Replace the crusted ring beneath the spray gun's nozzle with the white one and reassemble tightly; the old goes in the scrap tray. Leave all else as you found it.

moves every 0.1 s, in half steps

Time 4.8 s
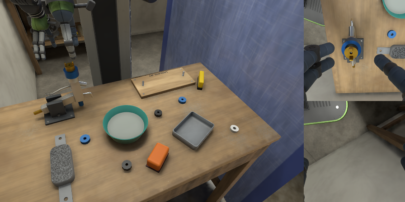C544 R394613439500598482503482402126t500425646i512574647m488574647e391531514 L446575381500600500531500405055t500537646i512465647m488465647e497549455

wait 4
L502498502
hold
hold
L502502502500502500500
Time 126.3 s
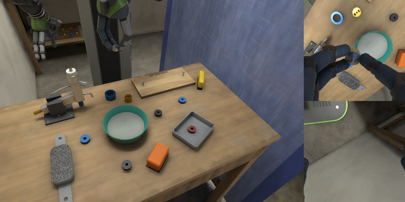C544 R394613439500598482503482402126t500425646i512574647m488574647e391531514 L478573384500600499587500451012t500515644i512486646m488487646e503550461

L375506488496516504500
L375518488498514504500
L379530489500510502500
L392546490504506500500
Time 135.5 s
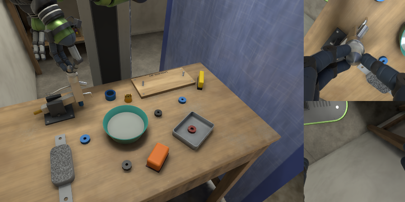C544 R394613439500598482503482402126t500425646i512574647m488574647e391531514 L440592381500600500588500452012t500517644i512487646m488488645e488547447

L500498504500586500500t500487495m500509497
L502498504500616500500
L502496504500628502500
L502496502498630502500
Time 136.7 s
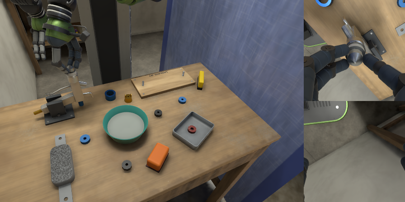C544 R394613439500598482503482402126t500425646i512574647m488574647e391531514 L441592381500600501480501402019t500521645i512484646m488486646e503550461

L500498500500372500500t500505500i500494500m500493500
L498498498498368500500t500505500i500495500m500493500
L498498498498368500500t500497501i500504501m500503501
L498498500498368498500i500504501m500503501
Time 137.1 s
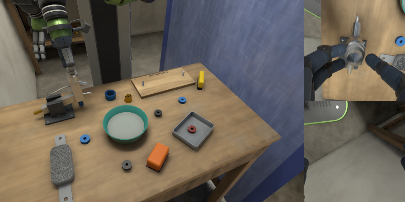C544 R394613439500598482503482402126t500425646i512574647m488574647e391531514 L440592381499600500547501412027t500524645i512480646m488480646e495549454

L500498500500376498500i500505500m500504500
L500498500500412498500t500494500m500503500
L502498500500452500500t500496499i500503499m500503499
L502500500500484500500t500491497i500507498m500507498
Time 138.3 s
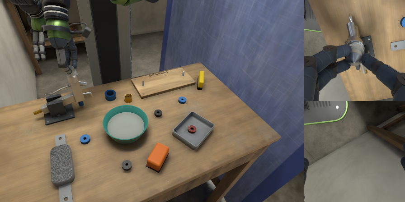C544 R394613439501598482503482402126t500425646i512574647m488574647e391531514 L440592381501600501498501400012t500517645i512487646m488488645e499549457

L502498502498624502500t500490496i500507497m500506498
L502498500498588502500t500497499i500502499m500502499
L502498500498540504500t500501500i500499500m500499500
L502498502498474502500t500502500i500498500m500497500
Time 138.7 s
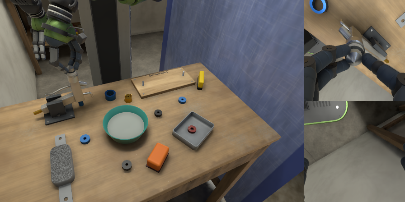C544 R394613439500598482503482402126t500425646i512574647m488574647e391531514 L440592381500600500454501411014t500518645i512486646m488487646e503550461

L502498502500418500500t500503500i500497500m500496500
L500500500500384500500t500504500i500496500m500496500
L500498498498372500500t500504499i500493500m500494500
L498498498498368500500t500504500m500494501
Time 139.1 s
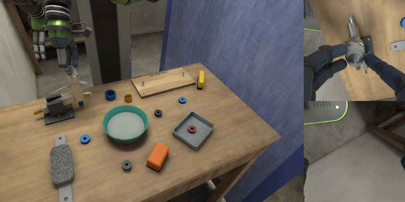C544 R394613439500598482503482402126t500425646i512574647m488574647e391531514 L441592381500600501519501402025t500523645i512481646m488482646e500549458

L498498500498368500500t500496501i500504501m500503501
L498498500498368500500t500494501i500504501m500503501
L500498500500376498500t500495500i500505500m500505500
L500498500500412498500t500497500i500501500m500501500
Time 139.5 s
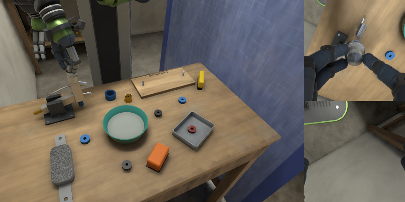C544 R394613439500598482503482402126t500425646i512574647m488574647e391531514 L440592381500600500582500442018t500520646i512484647m488484647e491548450

L502498500500454498500t500495498i500504499m500504499
Lt500489496i500509497m500508497
Lt500484493i500512495m500512495
Lt500488495i500510496m500508497
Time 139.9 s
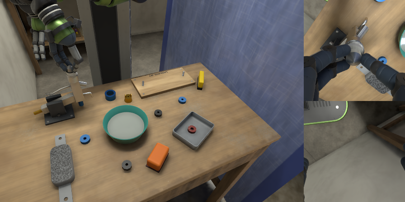C544 R394613439500598482503482402126t500425646i512574647m488574647e391531514 L441592381500600500588500453012t500516644i512487646m488487645e488547447

Lt500488495i500510496m500508497
Lt500487495m500509497
L500498502500524502500i500511496
L500498502500566502500
L500498502500604502500
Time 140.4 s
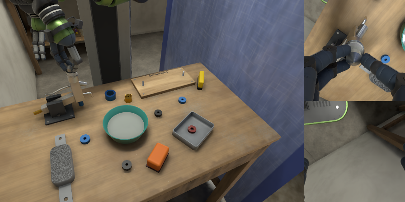C544 R394613439501598482503482402126t500425646i512574647m488574647e391531514 L440592381500600500581500441012t500516644i512487646m488488645e490548449

L500498502500624500500
L500498502498630500500t500488495i500509497m500508497
L500498504498632500500
L502498504498632502500
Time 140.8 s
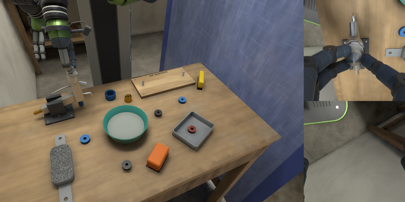C544 R394613439500598482503482402126t500425646i512574647m488574647e391531514 L440592381500600501518501402012t500517644i512487646m488488645e498549457

L502498502498632502500
L502498502498608502500t500494498i500504499m500503499
L502498502498566502500t500499500i500499500m500499500
L502498502498506502500t500501500i500498500m500498500
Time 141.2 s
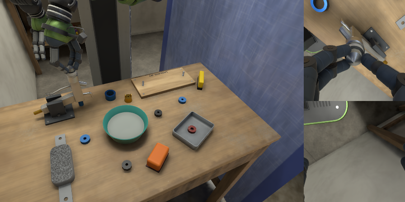C544 R394613439500598482503482402126t500425646i512574647m488574647e391531514 L440592381501600500454501411013t500518645i512487646m488487646e503550461

L502500502500444502500t500502500i500497500m500497500
L502500502500398500500t500503500i500497500m500496500
L500500500500376500500t500504500i500493500m500494500
L498498498498368500500t500505500m500494501
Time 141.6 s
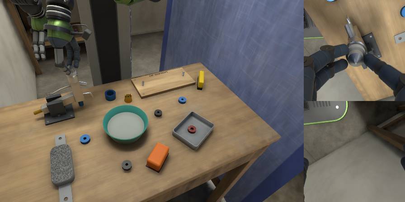C544 R394613439500598482503482402126t500425646i512574647m488574647e391531514 L441592381500600501499501400022t500522645i512483646m488483646e501549459

L498498498498368500500m500495501
L498498498498368500500t500496500i500504500m500504500
L500498500500368500500i500504500m500505500
L500498500500392498500t500496500i500504500
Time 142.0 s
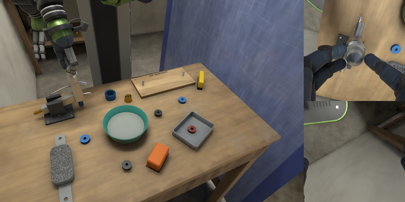C544 R394613439500598482503482402126t500425646i512574647m488574647e391531514 L440592381499600500571501429022t500521645i512482646m488483646e492548451

L502498500500432498500t500496500i500504500m500503500
Lt500496500
Lt500498500i500499500m500499500
L502498502500524500500t500496498i500503499m500503499
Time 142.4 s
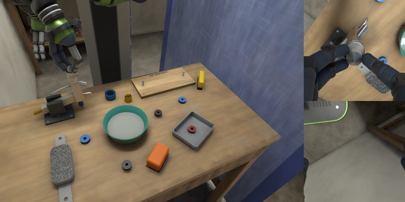C544 R394613439501598482503482402126t500425646i512574647m488574647e391531514 L440592381500600500588500453017t500519646i512485647m488485646e488547447

L500498502500568500500t500489495i500508497m500509497
L500500502500606500500t500486494i500511496m500511496
L500498502500624500500t500489496i500508497m500508497
L502498504500630500500t500488495i500508497m500508497
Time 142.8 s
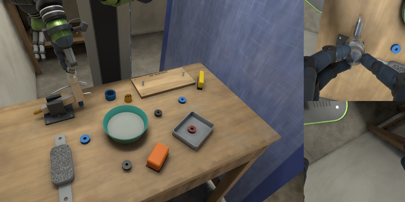C544 R394613439501598482503482402126t500425646i512574647m488574647e391531514 L440592381500600501555501416012t500517644i512487646m488488645e494549453

L502498504498632502500t500486494i500509496m500509496
L502498502498634502500t500485494i500510496
L502498502498634502500
L502496502498608502500t500493497i500505498m500505498
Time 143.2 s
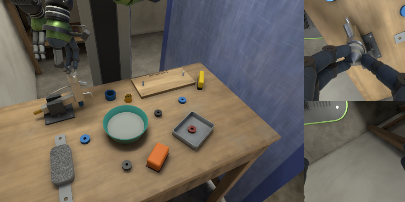C544 R394613439501598482503482402126t500425646i512574647m488574647e391531514 L440592381501600501488501401012t500516644i512487645m488488645e502550460

L502496502498566502500t500501500i500500501m500500501
L502498502498506502500t500502500i500498500m500498500
L502498502500444502500t500502500i500497500m500497500
L502500502500400500500t500503500i500496500m500496500
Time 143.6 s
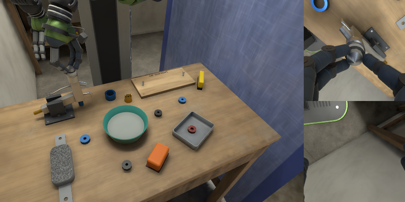C544 R394613439500598482503482402126t500425646i512574647m488574647e391531514 L440592381500600501464501407017t500520645i512485646m488486646e503550461

L500498500498376500500i500496500
L500498498498370500500
L498498498498368500500
L498498498498368500500t500497501i500503501m500502501
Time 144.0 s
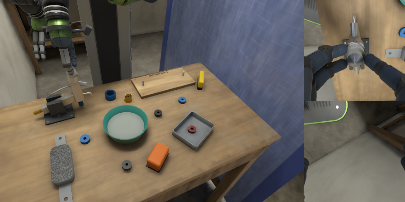C544 R394613439500598482503482402126t500425646i512574647m488574647e391531514 L441592381500600501538501407022t500522645i512482646m488483646e497549455

L498498500498368500500
L500498500500392498500t500497501i500504501
L502498500500434498500t500495500i500502500
Lt500496498i500503498m500504498
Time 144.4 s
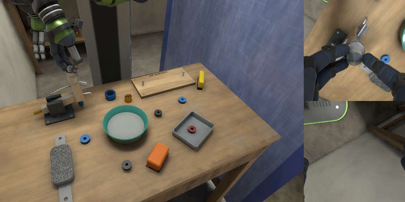C544 R394613439500598482503482402126t500425646i512574647m488574647e391531514 L440592381500600500585500447017t500519646i512485647m488485647e488547448

Lt500491496i500506497m500508497
Lt500495497i500505498m500505498
Lt500492496i500507497m500508497
Lt500491497
L502498502500508500500t500489496i500509497m500510496
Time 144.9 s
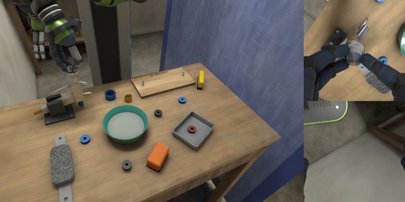C544 R394613439500598482503482402126t500425646i512574647m488574647e391531514 L440592381500600500588500452015t500517644i512485646m488486646e488547447

L502498502500544500500t500488496i500510497
L500498502500586500500m500511496
L502498504500616500500i500510496m500510496
L502500504498628500500t500487495i500511496
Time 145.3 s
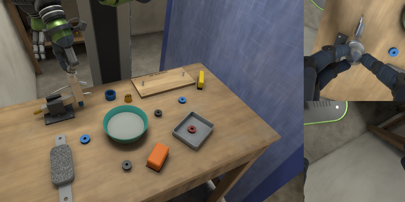C544 R394613439501598482503482402126t500425646i512574647m488574647e391531514 L440592381500600501569501428013t500517644i512486646m488489646e493548452

L502498502498632500500t500486494
L502498502498632500500t500484494i500511496m500510496
L502498502498632502500t500485494i500510496
L502498502498624502500t500489496i500507497m500507497
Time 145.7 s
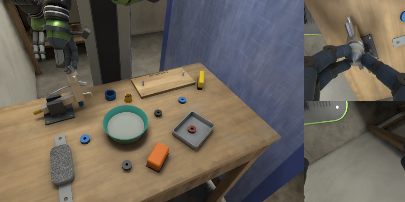C544 R394613439501598482503482402126t500425646i512574647m488574647e391531514 L440592381501600501498501400012t500517644i512487646m488489645e501549459

L502498502498588504500t500496499i500503499m500502499
L502498500498540502500t500501500i500499500m500499500
L502498502500474502500t500502500i500498500m500498500
L502500502500418500500t500503500i500497500m500497500
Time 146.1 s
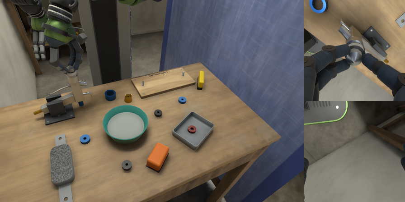C544 R394613439500598482503482402126t500425646i512574647m488574647e391531514 L440592381500600500458500409016t500519645i512486646m488487646e503550461

L502500500500384500500t500504500i500496500m500496500
L500500498498372500500
L500498498498368500500
L498498500498368500500t500497501i500503501m500502501
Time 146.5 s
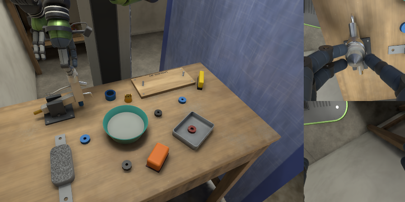C544 R394613439500598482503482402126t500425646i512574647m488574647e391531514 L441592381500600501528501404023t500523645i512482646m488483646e498549456

L498498500498368500500
L500498500500376498500t500496500
L500498500500412498500t500495500
L500498500500452498500t500495499i500504499m500504499
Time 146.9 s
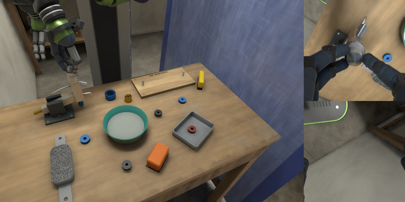C544 R394613439500598482503482402126t500425646i512574647m488574647e391531514 L440592381500600500585500447017t500519646i512485647m488485647e489547448

L502498500500484500500t500490496i500508497m500508497
L502498502500504500500t500488495i500509496m500509496
L502498502500546500500t500491496i500508497m500508497
L502498502500588500500t500495498i500506498m500505498
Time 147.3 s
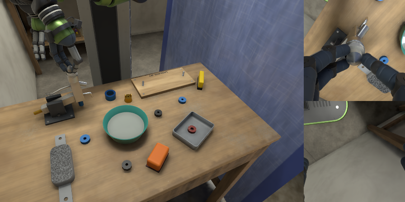C544 R394613439501598482503482402126t500425646i512574647m488574647e391531514 L440592381500600500585500447014t500517645i512486647m488487646e489547448

L502498504500618500500
L502498502500628500500
L502498502498632500500t500493497m500505498
L504498502498632500500t500491497i500507497m500506498
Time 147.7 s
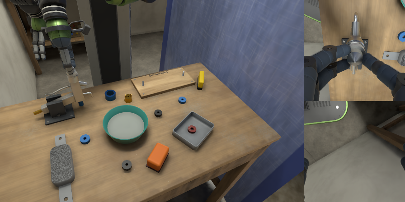C544 R394613439501598482503482402126t500425646i512574647m488574647e391531514 L440592381500600501528501404014t500518645i512486647m488487646e497549456

L504498502498632502500t500489496i500508497m500507497
L504498500498624502500t500492497i500506497m500506498
L502498500496588502500t500497499i500502499m500502499
L502498498496540502500t500501500i500499500m500499500
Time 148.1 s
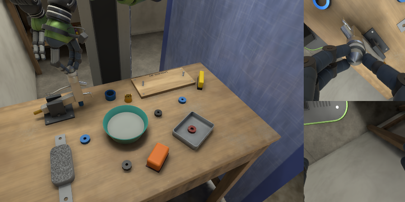C544 R394613439501598482503482402126t500425646i512574647m488574647e391531514 L440592381501600501458501409014t500518645i512486646m488487646e503550461

L502498500498474502500t500502500i500498500m500498500
L502498500500420500500t500504500i500497500m500497500
L500500500500386500500t500504500i500495500m500495500
L500500500498372500500t500505500i500493500m500493500
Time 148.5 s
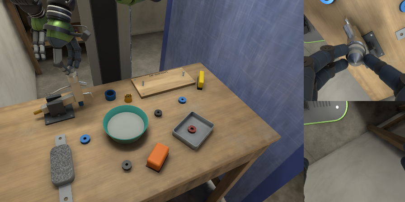C544 R394613439500598482503482402126t500425646i512574647m488574647e391531514 L441592381500600501489501401022t500522645i512483646m488484646e502549459

L500498498498368500500t500502500
L498498498498368500500t500496500i500505500m500504500
L498498500498368500500t500496500i500505500m500504500
L500498500500374498500t500496500i500505500m500504500
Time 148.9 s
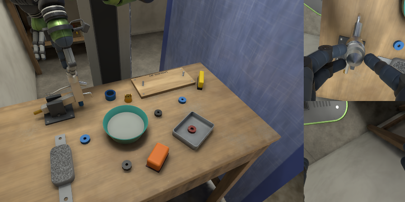C544 R394613439500598482503482402126t500425646i512574647m488574647e391531514 L440592381499600500563501423021t500521645i512483647m488483646e493548452

L500498500500412498500t500496500i500503500m500503500
L502498500500454498500t500496500
Lt500498500i500501500m500499500
L502498502t500496498i500504499m500503499
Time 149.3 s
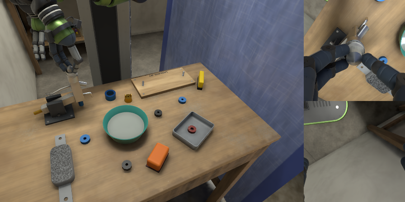C544 R394613439501598482503482402126t500425646i512574647m488574647e391531514 L440592381500600500588500453016t500518645i512485647m488485646e488547447

Lt500489495i500509496m500508497
L500500502500508500500t500485493i500513494m500512495
L500500502500544500500i500514494m500512495
L502498502500586500500t500484493i500515494m500513495
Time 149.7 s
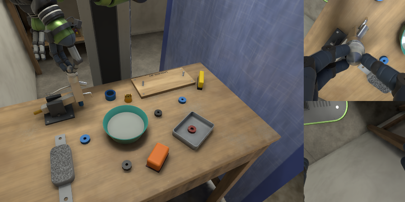C544 R394613439501598482503482402126t500425646i512574647m488574647e391531514 L440592381500600500584500446014t500517644i512486646m488487646e489547448

L502498502500616500500t500482493i500516494m500513495
L504498504500628500500t500482492i500516493m500513495
L504498504498632500500i500517493
L504498504498634500500t500483493i500516493m500512495
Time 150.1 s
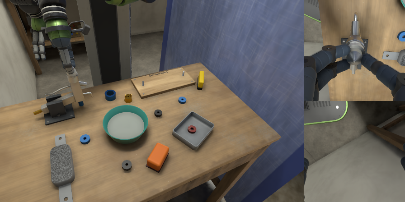C544 R394613439501598482503482402126t500425646i512574647m488574647e391531514 L440592381500600501528501404013t500517644i512486646m488488645e497549455

L504498502498634502500
L504498502498626502500t500487495i500511496m500508497
L504498500496588502500t500496499i500504499m500503499
L504498500496540502500t500501500i500499500m500499500
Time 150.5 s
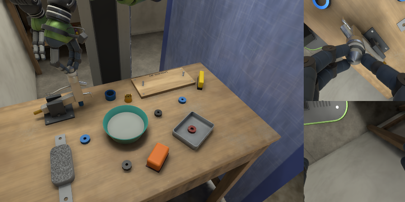C544 R394613439501598482503482402126t500425646i512574647m488574647e391531514 L440592381500600502463502407013t500517644i512486646m488488645e503550461

L504500500498474500500t500502500i500498500m500498500
L504500500500420500500t500503500i500496500m500497500
L502500500500384500500t500503500i500496500m500496500
L500498500498372500500
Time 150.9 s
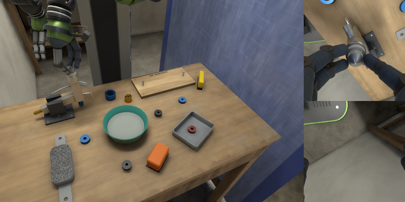C544 R394613439500598482503482402126t500425646i512574647m488574647e391531514 L441593381500600501489501401021t500521645i512482647m488484646e502549459

L498498500498368500500t500501499i500498500
L498498498498368500500t500497501i500504500m500502501
L498498498498368500500t500497501m500503501
L500498498498374498500t500497501
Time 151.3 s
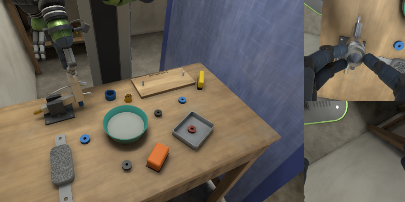C544 R394613439500598482503482402126t500425646i512574647m488574647e391531514 L440592381499600500563501423019t500520645i512484647m488484647e493548452

L500498500500412498500t500495500
L502498500500454498500t500496499i500503499m500503499
Lt500491496i500507497m500507497
L502498502500504500500t500488494i500510496m500510496
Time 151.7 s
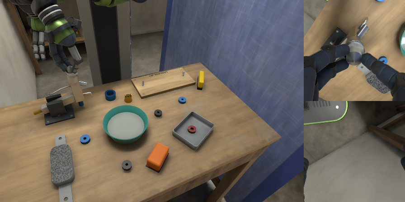C544 R394613439501598482503482402126t500425646i512574647m488574647e391531514 L440592381500600500588500453015t500517645i512485647m488486646e488547447

L502498504500544500500t500490496m500508497
L502498504500586500500t500489496i500511496m500510497
L502498504500618500500t500487495i500513495m500510496
L502498504500630500500m500510496
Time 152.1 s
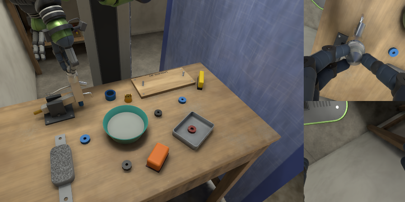C544 R394613439501598482503482402126t500425646i512574647m488574647e391531514 L440593381499600501563501422013t500517645i512486646m488487646e493548452

L504498502498632500500t500488496i500510496m500508497
L504498502498634500500
L504498502498634500500
L504498502496626502500t500491497i500508497m500506498
